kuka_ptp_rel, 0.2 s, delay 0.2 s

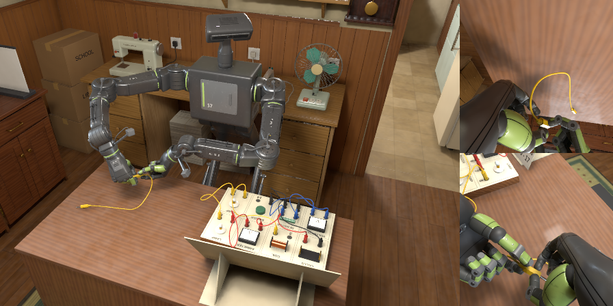R joints 92 48 -99 82 114 -70 1, 485 -206 905, -54 8 -84, 71 58 -40, 1, tips 18 34 107, 19 55 108, 7 45 63, -10 43 55, -22 42 51. L joints 69 13 -81 95 70 -48 -145, 471 -181 918, 50 -85 -18, 44 7 90, 12, tips 15 -28 124, 15 -66 125, 7 -44 74, -10 -41 66, -22 -39 59. Torso joints 382. Base. Camera 1437 487 1827, -78 -25 -58, -32 95 1

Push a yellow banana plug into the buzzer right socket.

R: PTP_REL {A1 0.02, A2 0.06, A3 0.02, A4 0.02, A5 0.02, A6 -0.05, A7 -0.02}
R: GRIP(0.0)
L: PTP_REL {A1 0.00, A2 -0.05, A3 -0.01, A4 -0.06, A5 0.01, A6 -0.01, A7 -0.01}
L: GRIP(11.5)
